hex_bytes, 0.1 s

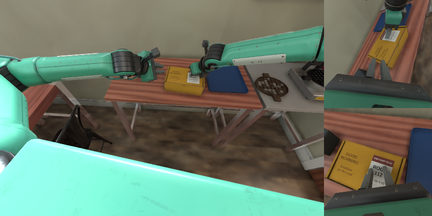R 174 451 546, -15 84 52, 96 -1 28, 28. L -3 370 485, 59 55 59, 18 62 -76, 14. Base. Camera 533, 0 81 58, 100 0 0

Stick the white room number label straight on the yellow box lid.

800800800800800800BFF79F7B17897E37D2776DF4800800800
